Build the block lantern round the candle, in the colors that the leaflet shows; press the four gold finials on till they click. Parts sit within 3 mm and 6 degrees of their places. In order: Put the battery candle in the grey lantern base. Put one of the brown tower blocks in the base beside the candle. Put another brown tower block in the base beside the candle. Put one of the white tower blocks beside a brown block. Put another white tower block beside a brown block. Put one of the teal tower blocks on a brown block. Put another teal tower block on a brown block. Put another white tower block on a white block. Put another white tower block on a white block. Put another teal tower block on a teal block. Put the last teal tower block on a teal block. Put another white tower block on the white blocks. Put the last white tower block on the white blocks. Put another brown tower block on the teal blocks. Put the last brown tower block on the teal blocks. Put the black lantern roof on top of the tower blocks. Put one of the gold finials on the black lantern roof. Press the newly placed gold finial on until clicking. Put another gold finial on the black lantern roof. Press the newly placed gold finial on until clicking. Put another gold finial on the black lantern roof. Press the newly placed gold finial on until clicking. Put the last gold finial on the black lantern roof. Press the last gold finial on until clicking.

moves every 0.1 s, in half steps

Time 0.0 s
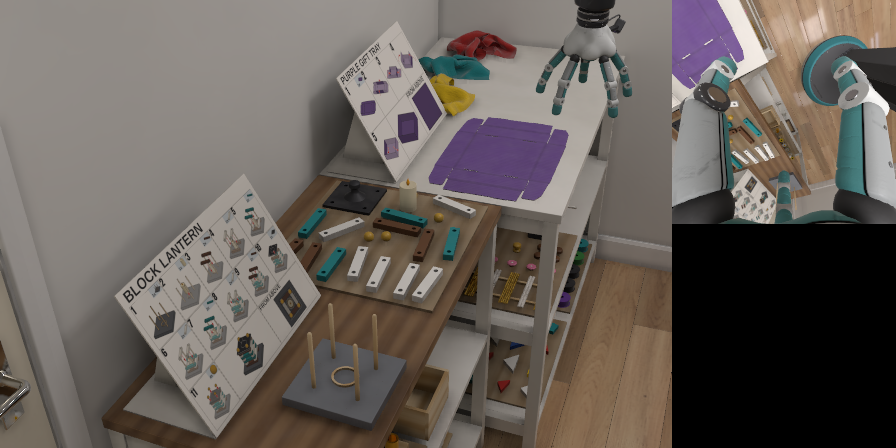C532 R618678653500600500479500402158t500410647i585472647m553573647r447573647l415472647e649548583

R501498499
B503499500
B510496500
B520491500
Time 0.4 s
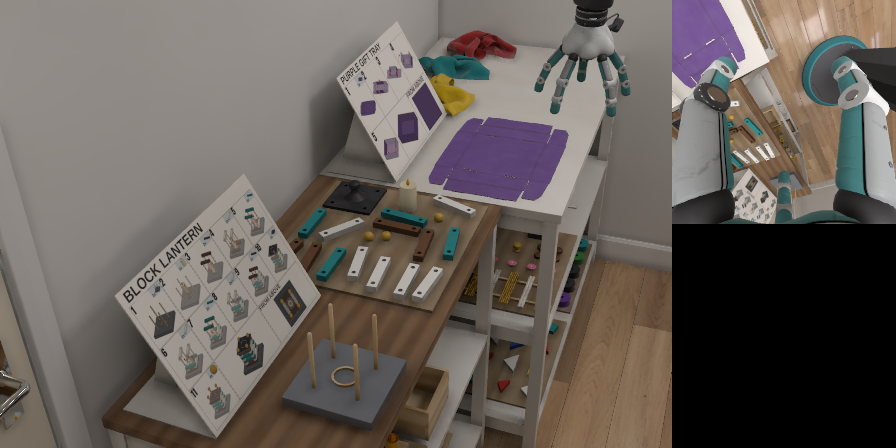C532 R616677654500600500479500402158t500410647i585472647m553573647r447573647l415472647e648548584

B530487500
B539483500
B545481500
B549479500
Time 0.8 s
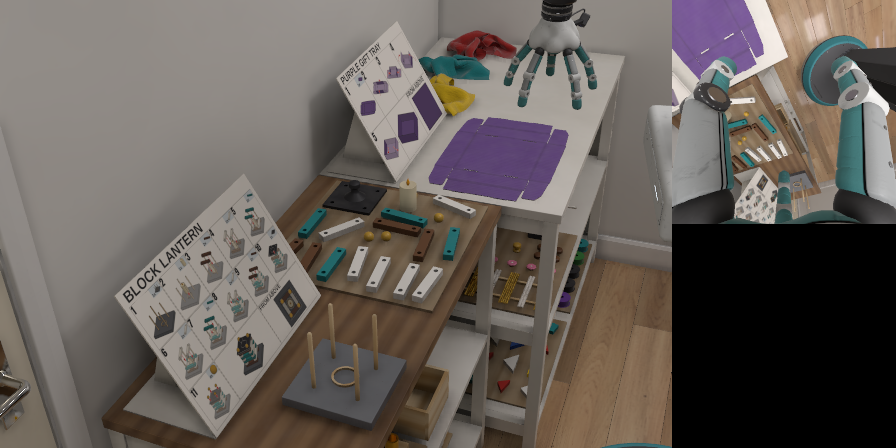C532 R600678665500600500479500402158t500410647i585472647m553573647r447573647l415472647e634548593

R500500500 B550479500
B550479500
B547480500
B543481500
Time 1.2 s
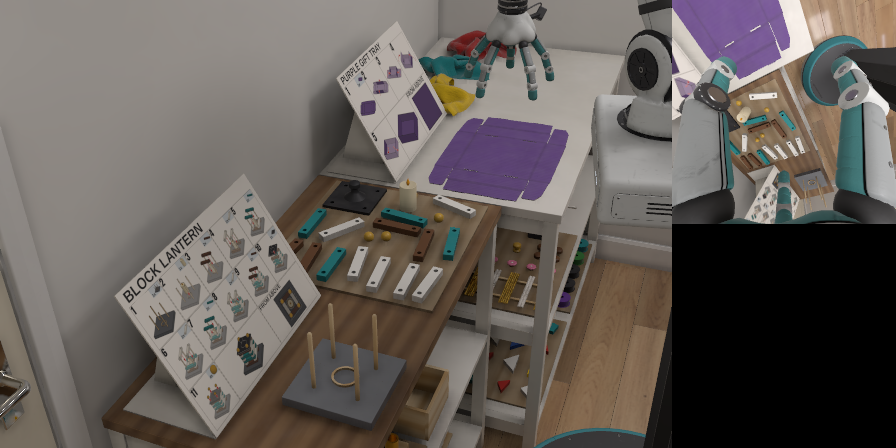C532 R581678678500600500479500402158t500410647i585472647m553573647r447573647l415472647e615548607

B536484500
B528488500
B519492500
B509496500
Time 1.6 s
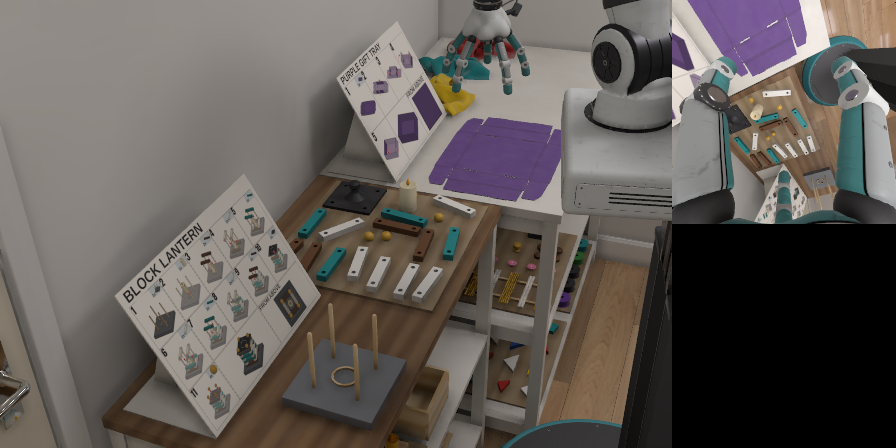C532 R571678685500600500479500402158t500410647i585472647m553573647r447573647l415472647e604548614

hold
hold
hold
hold
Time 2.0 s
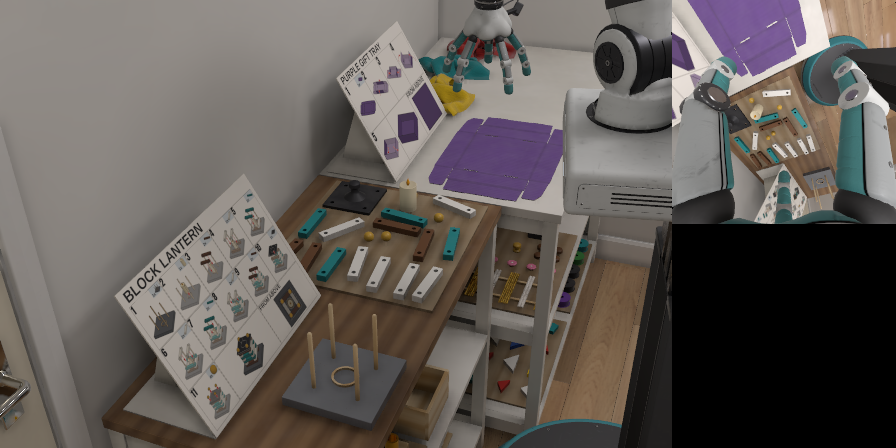C532 R572677685500600500479500402158t500410647i585472647m553573647r447573647l415472647e604548615

hold
hold
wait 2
Ri501500500l499500500
Ri507498497l493498497
